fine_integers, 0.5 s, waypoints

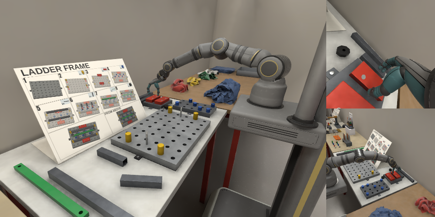R 702 -62 46, 0 0 -100, 100 -2 0, 58, tips 13 4 105, 20 74 105, 6 75 106. Base. Camera 89 883 388, 46 -81 -37, -86 -50 3
70173,-6193,4576,22422,22003,-91,5787,1257,405,10467,1978,7428,10540,552,7475,10566,0,0,0

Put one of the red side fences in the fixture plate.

70316,-6048,1388,22320,22130,5,5824,1264,386,10486,1977,7448,10539,551,7494,10568,12,-14,2
